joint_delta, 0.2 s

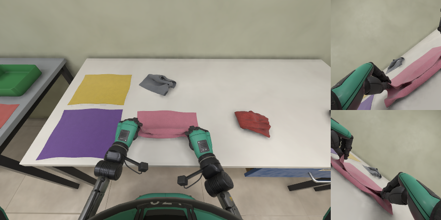R joints -35 3 -13 119 -54 -1 49, 380 -97 836, 67 15 -73, 71 15 69, 0, tips 14 45 125, 22 48 125, 4 50 127, -13 46 122, -28 49 109. L joints -29 4 -10 118 4 -6 -6, 417 117 839, 66 -14 -74, -72 15 -67, 0, tips 15 -44 125, 22 -53 126, 5 -50 126, -12 -47 122, -28 -49 109. Torso joints 310. Base. Head 0 49. Camera 104 0 1359, 61 0 -79, 0 -100 0

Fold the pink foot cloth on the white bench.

R510554474526532437501500t506540477i497479489m501485491r500500500l500500500 L494493502537497436499500t505459477i496526487m500512493r500500500l500500500 B500500500
